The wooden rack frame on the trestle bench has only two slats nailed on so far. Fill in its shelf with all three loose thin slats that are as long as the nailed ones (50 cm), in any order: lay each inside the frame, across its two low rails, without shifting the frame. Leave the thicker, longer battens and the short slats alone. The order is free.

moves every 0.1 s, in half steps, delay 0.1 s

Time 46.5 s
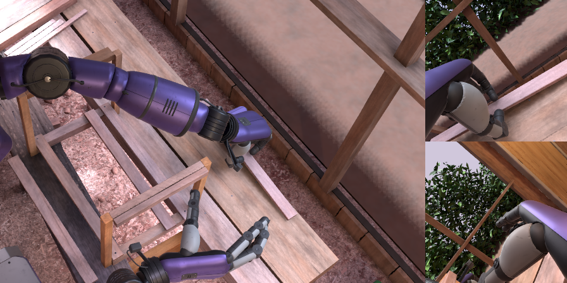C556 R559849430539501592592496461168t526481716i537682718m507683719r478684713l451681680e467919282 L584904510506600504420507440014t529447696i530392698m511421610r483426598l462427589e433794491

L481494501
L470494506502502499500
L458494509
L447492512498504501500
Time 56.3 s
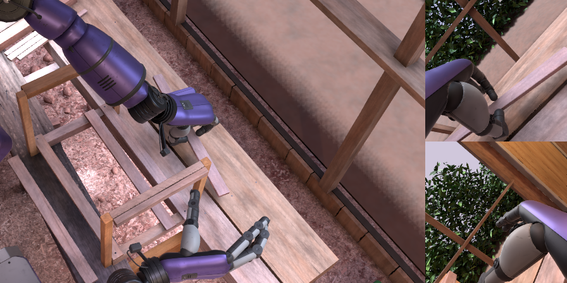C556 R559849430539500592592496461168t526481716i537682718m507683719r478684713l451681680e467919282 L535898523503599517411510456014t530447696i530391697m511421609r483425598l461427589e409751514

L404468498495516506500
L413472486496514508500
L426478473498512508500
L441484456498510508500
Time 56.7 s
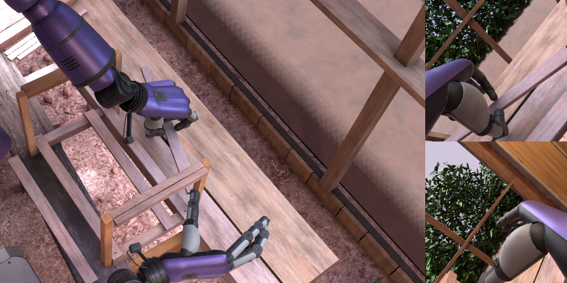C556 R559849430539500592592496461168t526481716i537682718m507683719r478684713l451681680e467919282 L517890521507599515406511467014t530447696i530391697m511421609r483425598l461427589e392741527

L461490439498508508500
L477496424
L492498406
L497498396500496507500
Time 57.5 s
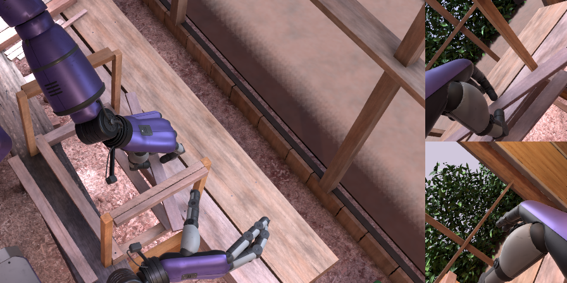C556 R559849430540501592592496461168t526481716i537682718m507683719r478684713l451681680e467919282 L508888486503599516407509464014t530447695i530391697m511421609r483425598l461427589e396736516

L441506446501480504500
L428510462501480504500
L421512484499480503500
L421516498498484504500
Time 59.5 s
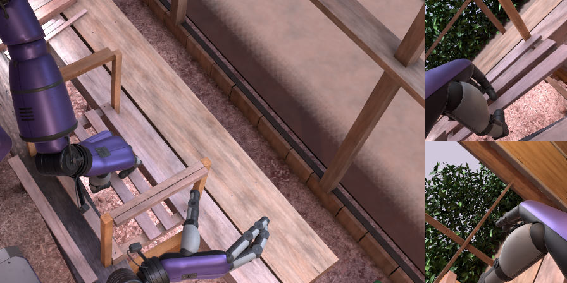C556 R559849430539501592592496461168t526481716i537682718m507683719r478684713l451681680e467919282 L478902479499599516419508441014t530447696i530391697m511421609r483425598l461427589e403741512

Lt500497499i500503499
Lt500501500i500499500
L499500498t500503500i500497500
Lt500504500i500496500
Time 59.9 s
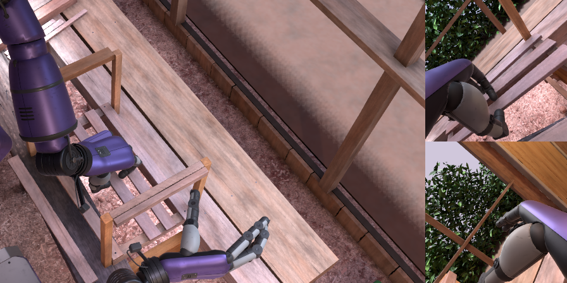C556 R559849430539501592592496461168t526481716i537682718m507683719r478684713l451681680e467919282 L478902479498599516419508441015t530447696i530391697m511421609r483425598l461427589e403741512

Lr501500500l499500500
Lt500501500m500501505r501501503l500501503
Lm500502512r501505506l501504508
Li499499500m500503513r500503511l501502506
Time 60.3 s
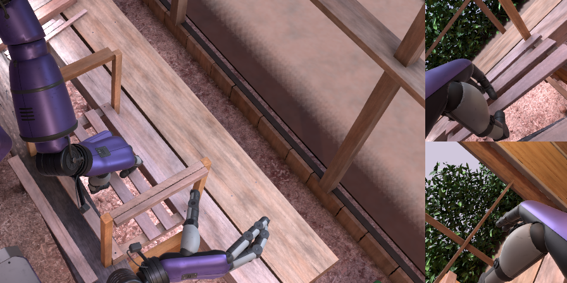C556 R559849430539501592592496461168t526481716i537682718m507683719r478684713l451681680e467919282 L478903479498599516419508441020t530451696i530387697m511422613r484426600l461427591e403741512

Lm499501512r499502507l502502508
Lm499500508r499501504l502502507
Lm500500504r499500504
Lm500499503r499500504l500500503
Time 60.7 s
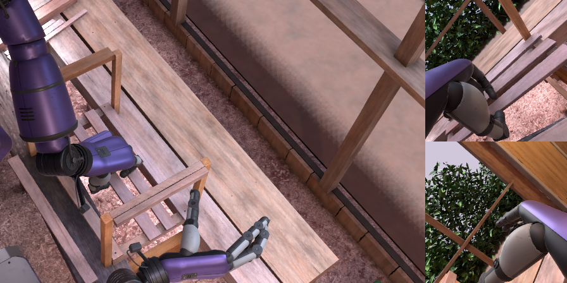C556 R559849430539501592592496461168t526481716i537682718m507683719r478684713l451681680e467919282 L478903479498599516419508441019t530450696i529385697m511424627r483430609l463431601e403741512

R499498498 L499494498r500500504l500500502
R500498493 L498482497r500500504e494520533
R502498484 L495464496e482528558
R504498478 L489444495498500501500i500501500m500500501e469530572
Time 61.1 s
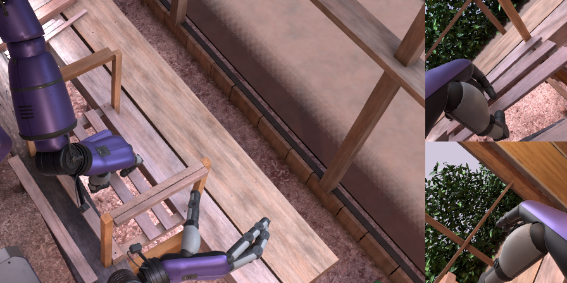C556 R559849429539501592592496461168t526481716i537682718m507683719r478684713l451681680e467919281 L478900479499599516419508441020t530450696i529385697m511424629r483430615l462432604e402742514

R507496468 L484428491497500499500e459530581
R508498463 L477422487496500498500e454536585
R508498463 L467428484493500497500t499505500i499496500e455538579
R510500464 L463442482493500497500e461520556
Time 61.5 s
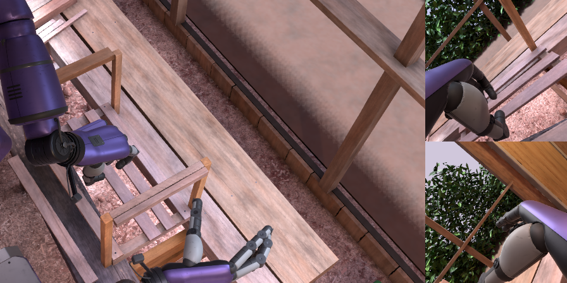C556 R561849422539501592592496461168t526481716i537682718m507683719r478684713l451681680e467917274 L474884476501599514420509441019t530450696i529385698m511424630r483430615l462432604e393745529

R509498467 L464454479494500499500e469502533
R506498474 L464466479496500501500i500499500e477500520
R503498483 L472476483496500501500e483500514
R500498493 L484490491
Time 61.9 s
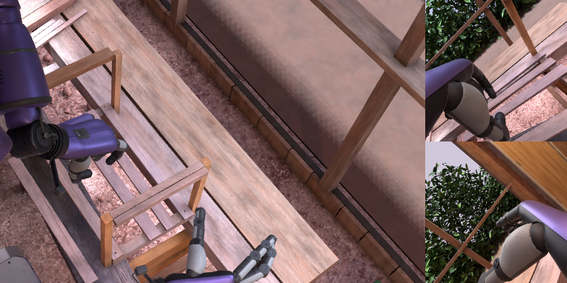C556 R563848416539501592592496461168t526481716i537682718m507683719r478684713l451681680e466914266 L467875472504599510420509441026t529455696i529381698m511424630r483430615l462432604e386744535

L495496496
hold
hold
hold
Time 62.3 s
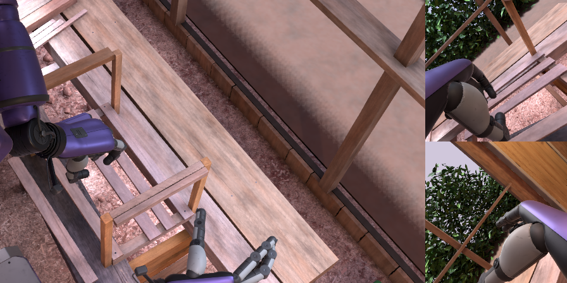C556 R563848416539501592592496461168t526481716i537682718m507683719r478684713l451681680e466914266 L466875472503600509420508441027t529455696i529381698m511424630r483430615l462432604e384743536

L498498497
hold
R498498497
hold
hold
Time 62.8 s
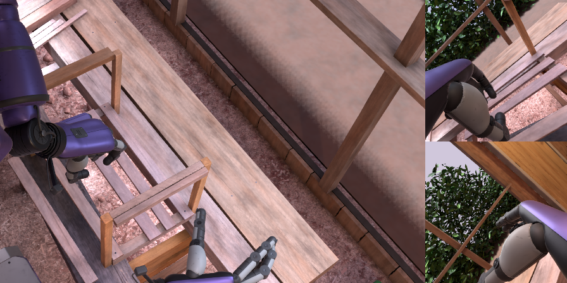C556 R563848416539501592592496461168t526481716i537682718m507683719r478684713l451681680e466914266 L466875472503600509420508441027t529455696i529381698m511424630r483430615l462432604e384743536

R497498499
hold
R497494499e499506520 L499494498e501520516
R499486498e475518541 L499486498e501536530
R499476498e456522559 L497478499e502542538
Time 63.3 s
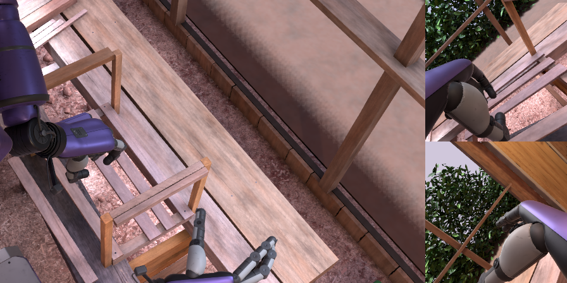C556 R563848416539501592592496461168t526481716i537682718m507683719r478684713l451681680e465914266 L466874472503600509420508441027t529455696i529381698m511424630r483430615l462432604e384744536

R496466498e450512565 L497470499e500536536
R497458495e448502569 L499462498499500498500e499528534
R498452497e452494572 L498454497e497522531
R499446498e460488573 L496448498500500500500e495518528
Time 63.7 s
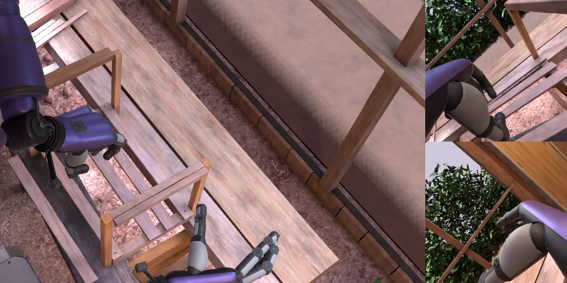C556 R563840416538501592592496462168t526481716i537682718m507683719r478684713l451681680e455916276 L466866472503600509420508441027t529455696i529381698m511424630r483430615l462432604e384748542

R499446498e465484570 L499448498e492512524
R496452498e470478559 L499454498e495506521
R498454497e473474552 L498458497e495504518
R499456498502502499500e475472549 L498456497e494502516
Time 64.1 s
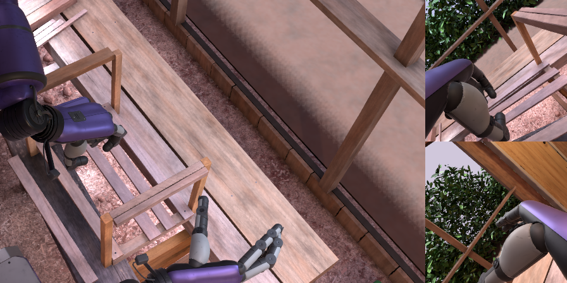C556 R562829416539501592592496461168t526481716i537682718m507683719r478684713l451681680e447911287 L466855472503600509420508441027t529455696i529381698m511424630r483430615l462432604e383747546

R499458498e480470542 L499458498e495498513
R499460498e482470544 L497460499e493500514
R499460498e483468543 L499462498e495500513
R499458498e486466543 L499458498e495498513
